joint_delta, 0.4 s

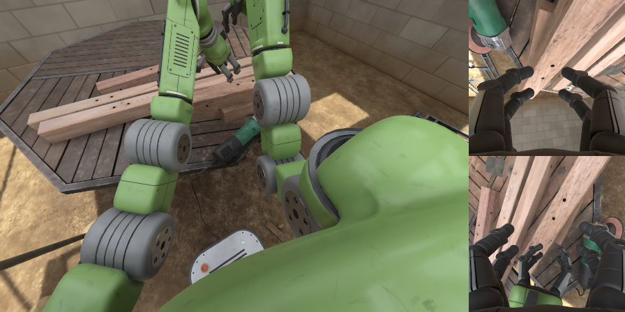R joints 16 46 89 10 105 160 -110, 594 -364 352, 42 -18 -89, -86 -39 -33, 90, tips 18 -53 147, 18 53 147, -18 53 147, -18 -53 147. L joints -40 69 26 31 152 119 17, 598 -299 253, 24 -47 -85, 96 27 13, 38, tips 18 28 147, 18 -26 147, -18 -27 147, -18 26 146. Torso joints 517. Camera 94 -40 570, 47 -27 -84, -50 -87 0

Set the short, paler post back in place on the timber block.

R500500501500500500500499t500500500i500500500m500499500r500500500 L499493502504499498502502t500501500i500499500m500499500r500501500
